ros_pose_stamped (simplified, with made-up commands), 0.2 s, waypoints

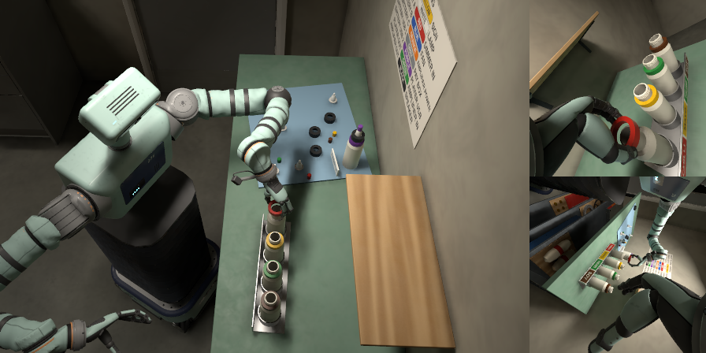R 406 -378 247, 84 9 -53, -10 99 0, 81, tips 13 -10 103, 18 89 104, 3 90 105. L 492 137 193, 0 0 -100, -99 14 0, 45, tips 13 -11 104, 20 -68 105, 5 -68 105. Base. Camera 792 -420 1306, -29 47 -83, 85 53 0
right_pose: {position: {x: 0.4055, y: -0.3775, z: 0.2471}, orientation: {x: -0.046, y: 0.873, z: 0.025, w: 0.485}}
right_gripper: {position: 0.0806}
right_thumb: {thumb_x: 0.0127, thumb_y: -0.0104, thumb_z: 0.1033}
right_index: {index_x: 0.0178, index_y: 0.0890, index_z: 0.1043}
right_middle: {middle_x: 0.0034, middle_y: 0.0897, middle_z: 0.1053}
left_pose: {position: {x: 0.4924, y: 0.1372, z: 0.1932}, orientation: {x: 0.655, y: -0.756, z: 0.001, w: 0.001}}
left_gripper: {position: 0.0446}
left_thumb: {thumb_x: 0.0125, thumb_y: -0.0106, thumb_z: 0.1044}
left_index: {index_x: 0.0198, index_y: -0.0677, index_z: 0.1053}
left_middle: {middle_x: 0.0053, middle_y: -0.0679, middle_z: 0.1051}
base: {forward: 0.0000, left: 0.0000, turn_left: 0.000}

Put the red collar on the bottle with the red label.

right_pose: {position: {x: 0.4056, y: -0.3775, z: 0.2470}, orientation: {x: -0.046, y: 0.873, z: 0.025, w: 0.484}}
right_thumb: {thumb_x: 0.0126, thumb_y: -0.0103, thumb_z: 0.1033}
right_middle: {middle_x: 0.0034, middle_y: 0.0896, middle_z: 0.1053}
left_pose: {position: {x: 0.4925, y: 0.1381, z: 0.1877}, orientation: {x: 0.655, y: -0.756, z: 0.001, w: 0.001}}
left_gripper: {position: 0.0296}
left_thumb: {thumb_x: 0.0130, thumb_y: -0.0277, thumb_z: 0.1016}
left_index: {index_x: 0.0190, index_y: -0.0595, index_z: 0.1045}
left_middle: {middle_x: 0.0053, middle_y: -0.0585, middle_z: 0.1033}
